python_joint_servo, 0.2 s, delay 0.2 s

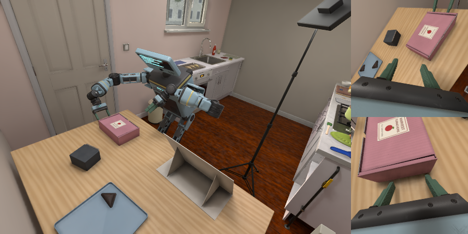R joints 115 41 -92 72 -53 65 -69, 620 -177 42, 0 67 -74, 100 -1 0, 80. L joints 141 64 -85 133 -102 67 -1, 490 196 245, 67 -32 -67, -74 -35 -57, 60. Torso joints 370. Base. Camera 1160 945 850, -67 -51 -54, -66 75 10
right.servo_j([2.007, 0.714, -1.600, 1.250, -0.922, 1.139, -1.212])
right.gripper.move(0.080)
left.servo_j([2.463, 1.123, -1.490, 2.323, -1.772, 1.174, -0.019])
left.gripper.move(0.060)
torso.move(0.370)
base.move(0.000, 0.000, 0.000)

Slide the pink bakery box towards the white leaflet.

right.servo_j([2.009, 0.706, -1.601, 1.254, -0.926, 1.132, -1.201])
left.servo_j([2.463, 1.122, -1.490, 2.322, -1.773, 1.175, -0.019])
